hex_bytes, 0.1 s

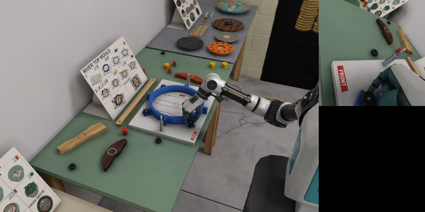R 146 920 1057, 0 100 0, -92 0 -38, 18, tips 14 24 125, 17 69 126, 7 45 70, -10 42 61, -21 41 56. Base. Camera 970, 0 61 79, 100 1 0

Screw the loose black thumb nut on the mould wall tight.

800800800800800800E177CB82D8008457D3801800800800800800800800800800800800800
